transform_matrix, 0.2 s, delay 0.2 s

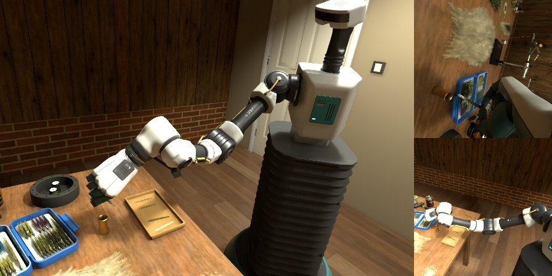R 574 -631 134, -20 -75 -64, 97 -7 -22, 0, tips 18 38 106, 19 55 107, 6 45 63, -10 43 56, -22 42 51. Camera 1088 -303 540, -92 -11 -38, -16 98 9
matrix: -0.119 0.973 -0.200 0.574 0.663 -0.073 -0.745 -0.631 -0.740 -0.221 -0.636 0.134; gripper: 0.000; thumb: 0.018 0.038 0.106; index: 0.019 0.055 0.107; middle: 0.006 0.045 0.063; ring: -0.010 0.043 0.056; little: -0.022 0.042 0.051

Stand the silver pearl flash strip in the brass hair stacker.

matrix: 0.000 0.947 -0.322 0.564 0.489 -0.281 -0.826 -0.643 -0.872 -0.158 -0.463 0.131; thumb: 0.020 0.055 0.095; index: 0.022 0.039 0.096; middle: 0.006 0.045 0.062; ring: -0.010 0.044 0.056
